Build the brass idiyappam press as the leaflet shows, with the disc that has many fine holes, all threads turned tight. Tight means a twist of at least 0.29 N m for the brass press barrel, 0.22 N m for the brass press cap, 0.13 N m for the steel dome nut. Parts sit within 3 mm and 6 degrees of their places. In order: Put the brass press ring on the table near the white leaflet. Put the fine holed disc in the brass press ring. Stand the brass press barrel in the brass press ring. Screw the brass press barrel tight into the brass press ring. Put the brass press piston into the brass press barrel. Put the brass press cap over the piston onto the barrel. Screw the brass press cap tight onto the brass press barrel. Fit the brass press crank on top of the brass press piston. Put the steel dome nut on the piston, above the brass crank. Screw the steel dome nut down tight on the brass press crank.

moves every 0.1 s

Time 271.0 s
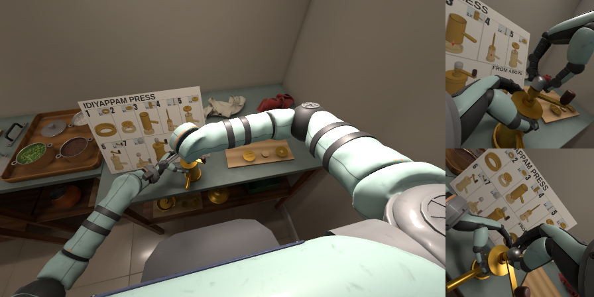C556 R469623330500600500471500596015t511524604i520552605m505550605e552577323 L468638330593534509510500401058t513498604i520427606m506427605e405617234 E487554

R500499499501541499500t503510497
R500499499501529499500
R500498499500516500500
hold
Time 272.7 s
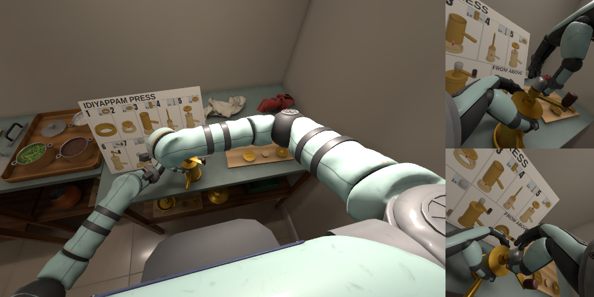C556 R469623330501600500508500600032t512516604i520561605m506561605e540580320 L468638330593534509510500400058t513498605i520427606m506427605e405617234 E487554

R501498499500498500500m500501500
R502499499500488500500
R502499499500475500500e522497505
R501499499500461501500
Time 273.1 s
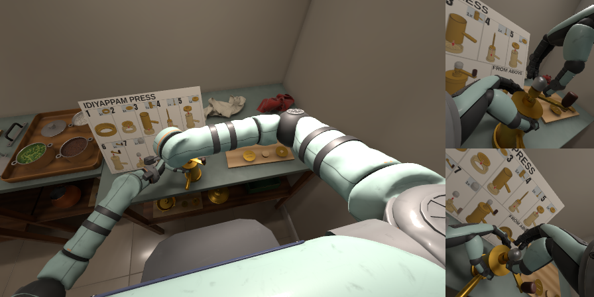C556 R469623330502600500489500599032t512516604i520561605m506562605e545580321 L468638330593534509510500400058t514498605i520427606m506427605e405617234 E487554

R501499499500451501500
R502500499500448500500
R502499499499447500500
R501499499499446500500
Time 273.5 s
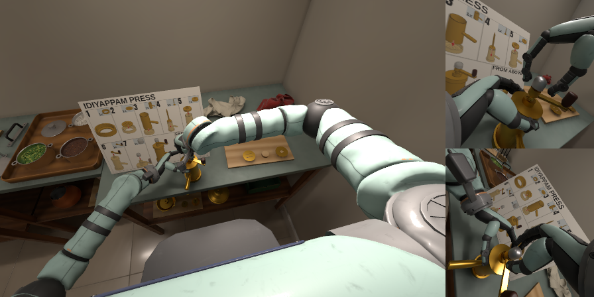C556 R469624330502600501422501563032t512516604i520561605m506562605e561574324 L467638330593534509510500401058t513498605i520427606m506427605e405617234 E487554

R501499499499446501500
R501499500499447501500
R501498501499447501500
R500498501499447500500
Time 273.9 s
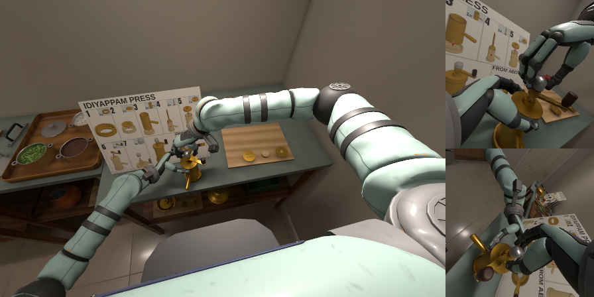C556 R470624330501600502401501486032t512516604i520561605m506562605e563566326 L467638330593534509510500401058t513498605i520427606m506427605e405617234 E487554

R499498500499447501500
R499498498498447501500
R500498498499447500500
R500498499500446500500
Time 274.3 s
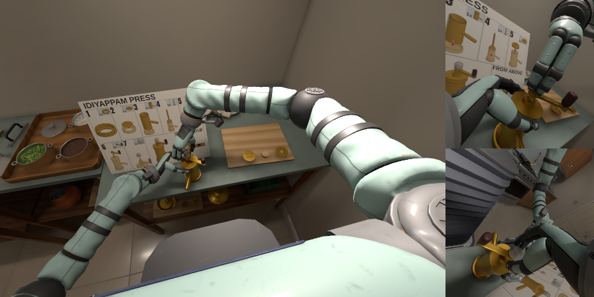C556 R469624330499600500442499419032t512517604i520561605m506562605e548569325 L468638330593534509510500401058t513498605i520427606m506427605e405617234 E487554

R500498499500446500500
R500498499501447499500
R501498499502447499500
R502498499501447499500
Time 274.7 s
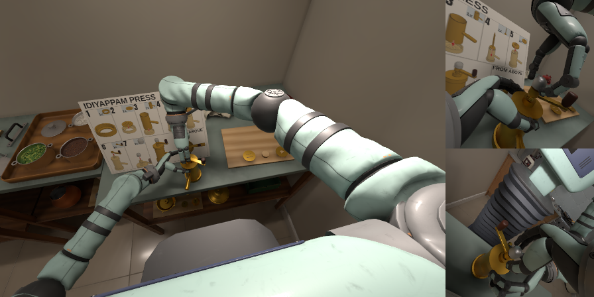C556 R469624330498600499520499402032t512517604i520561605m506562605e525566320 L468638330593534509510500400058t514498605i520427606m506427605e405617233 E487554

R501499499501447499500
R501499499502447500500e471489486
R501498500502447500500e482483493
R502498500502447499500e492486498
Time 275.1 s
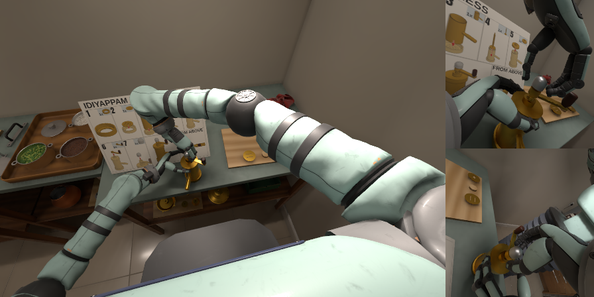C556 R469624330499600499585500447032t512517604i520561605m506562605e512561314 L468638330593534509510500401058t514498605i520427606m506427605e405617234 E487554

R502498499501447499500e501492502
R502498499501447500500e509495507
R502499500500447500500
R501499499500448500500e522511511
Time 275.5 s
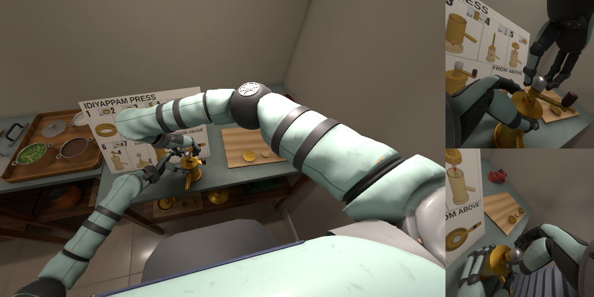C556 R470624330501600499596500527032t512517604i520561605m506562605e516560317 L468638330593534509510500400058t514498605i520427606m506427605e406617234 E487554

R501499499500450500500 Lt498482499m499508499
R501499499500458500500
R501498499500469500500
R501499499500483500500
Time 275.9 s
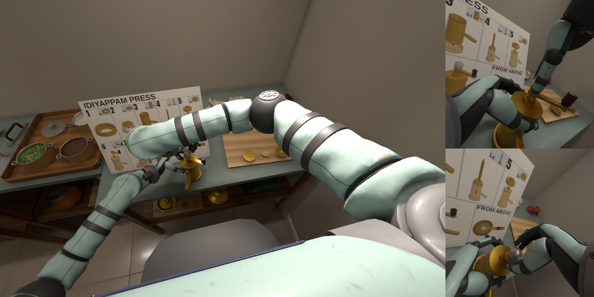C556 R469623330501600500561500579032t512517604i520561605m506562605e527568320 L468638330593534509510500400058t513498605i520427606m505427605e405617234 E487554

hold
hold
hold
Rt500505500i500495500m500495500
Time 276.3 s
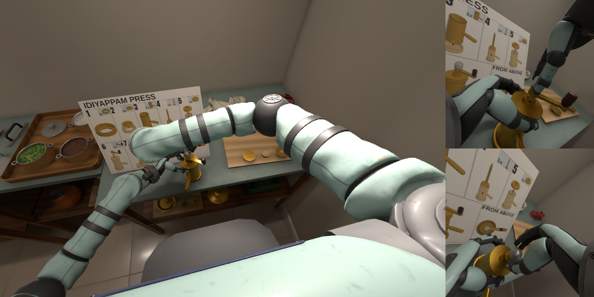C556 R469624330501600500557500582032t512517604i520561605m506562605e528570320 L468638330593534509510500401058t513498605i520427606m504428605e405617234 E487554

hold
Rt500505500i500495500m500495500
Rt500504500i500495500m500495500
Rt500504500i500495500m500495500 Li499511499m502506499
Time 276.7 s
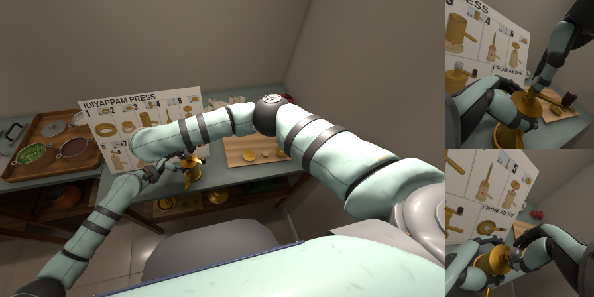C556 R469624330501600500557500582021t512522604i520555605m506556605e528570320 L468638330593534509510499401057t513496605i520426605m504429605e405617234 E487554

Rt500504500i500495500m500495500
R502498499t500499500m499500500
Rt500504499i500499499m500499499
Rt501509498i499498499m500497499
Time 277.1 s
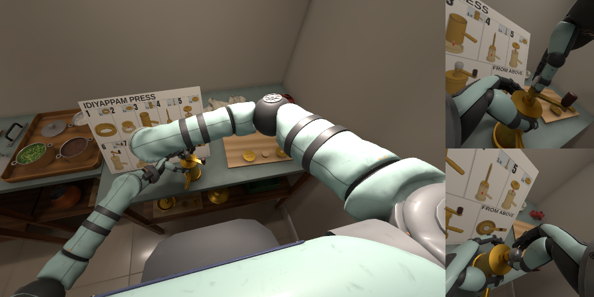C556 R470624330501600500557500582018t512522605i520552605m505553605e528569320 L468638330593534509510500401057t513496605i521426605m505428605e405617234 E487554

Rt501511497i499497498m500496498
R501499499500506501500t501507498i499497499m500497499
R501499499500518501500t501507498i500496499m500496499
R501499499500532500500
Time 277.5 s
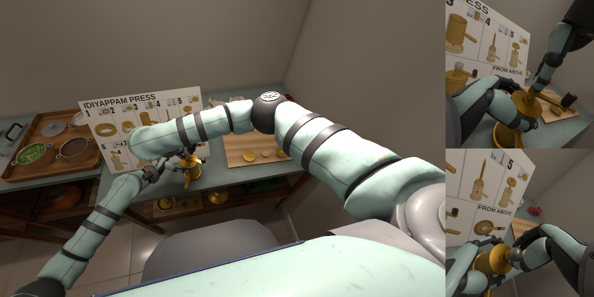C556 R469624330500600500567500574016t512524604i520553605m505553605e526567320 L467638330593534509510500401057t513496604i521426605m505428605e405617234 E487554

R501499499500544499500
R501498499500551500500t502508498
R501498499501553500500t502509498i499496499m500495498
R502499500500553500500t502510498i499495499
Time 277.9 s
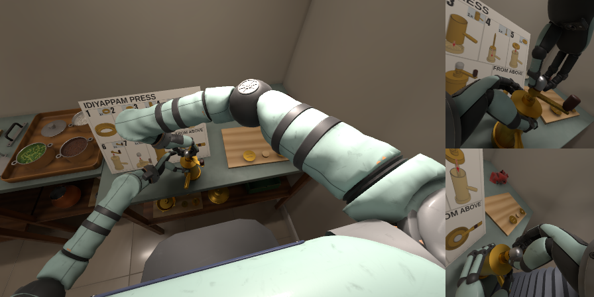C556 R470624330501600500600499509015t512525604i521552605m506553605e514557316 L468638330593534509510500401057t512496604i521425605m505428605e406617234 E487554

R502498500500552501500
R502498499500552501500m499495498e497508497 Lt500485499i497512500m501508499
R502499499500552500500e506514501
R502499499500552500500e517516508
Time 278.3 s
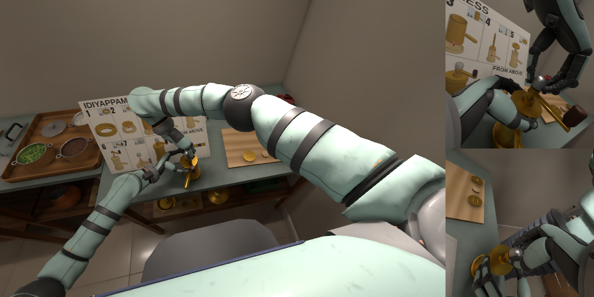C556 R469624330500600500575500434015t512525604i521552605m505553605e513559314 L468638330593534509510500401057t513496604i521425605m505428605e406617234 E487554

R502499498500553500500e529517514
R503499499500553500500
R503499499500552500500
R502500499500552501500e551515515
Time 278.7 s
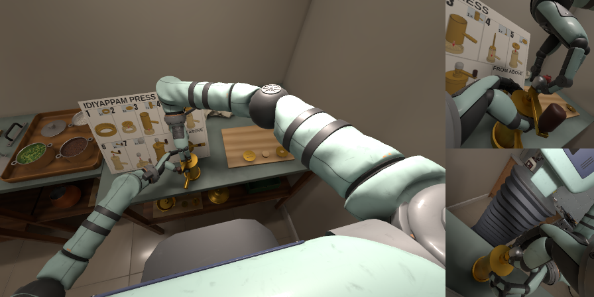C556 R469624330501600500503500400015t512525604i521552605m505553605e529564322 L468637330593534509510500401057t513496604i521425605m505428605e405617233 E487554

R502499499500553501500
R502499499500553501500
R502499499501553501500
R502499499501553501500
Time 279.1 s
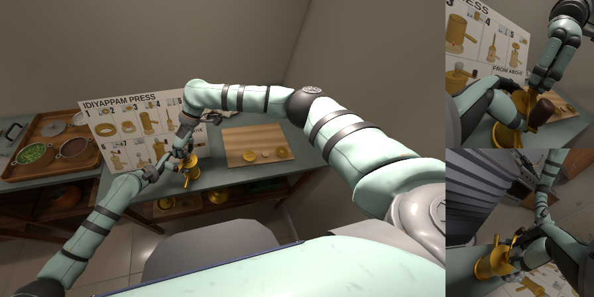C556 R469624330501600500429501430015t512525604i521552605m505552605e552569326 L467637330593534509510500401057t513496604i521425605m505428605e405617233 E487554

R502500499501552501500
R502500498501551501500
R502500497500549501500e516491501
R501500497500548501500e510514495
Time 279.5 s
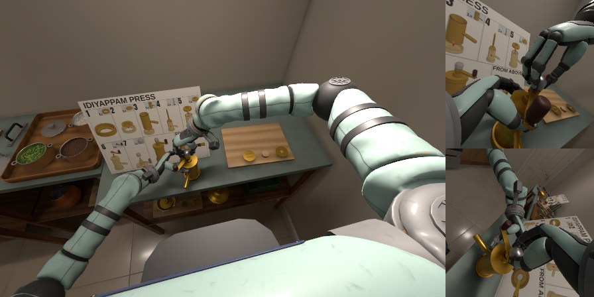C556 R470624330501600500400501501015t512525604i521552605m505552605e563564327 L467637330593534509510500401057t513495604i521425605m505428605e405617234 E487554

R501500497501550500500
R501499498501553500500t503509497i498494498
R500499499502553501500
R500499499502553500500 Lt501485500i498513500
